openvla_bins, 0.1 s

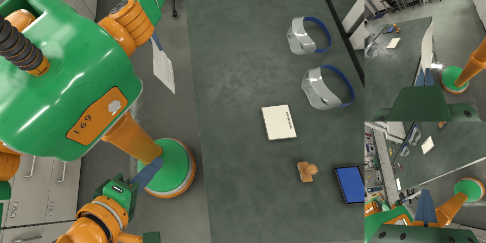R -52 88 445, 41 -37 84, -21 85 48, 0. L -85 -260 771, 46 83 31, -89 43 17, 2. Camera 1610, -13 -35 -93

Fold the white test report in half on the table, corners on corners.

128 128 128 128 128 128 1 137 135 118 128 131 132 0
